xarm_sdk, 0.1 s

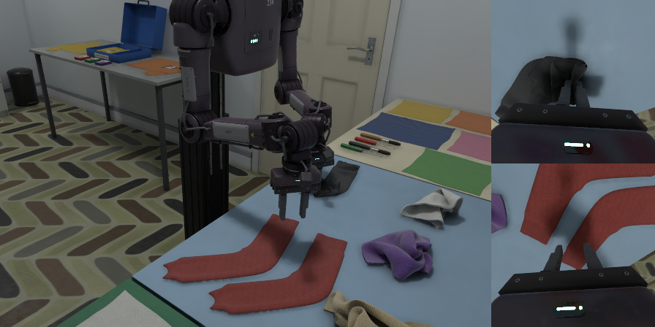R 449 -289 874, 0 0 -100, -66 -75 0, 41. L 365 -2 798, 8 9 -99, -65 -75 -12, 9. Base. Camera 855 -1029 1425, -54 72 -45, 79 61 2
right.set_servo_cartesian([449.2, -288.5, 873.7, -179.8, -0.2, -41.1])
right.set_gripper_position(318)
left.set_servo_cartesian([365.0, -1.5, 798.1, -173.0, -0.4, -41.1])
left.set_gripper_position(70)
base.move(0.0, 0.0, 0.0)

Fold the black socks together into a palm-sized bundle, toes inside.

right.set_servo_cartesian([450.1, -288.2, 872.9, -179.9, -0.1, -41.1])
left.set_servo_cartesian([365.7, 0.8, 792.6, -173.4, 0.0, -41.1])
left.set_gripper_position(31)
base.move(-0.1, -0.1, 0.0)
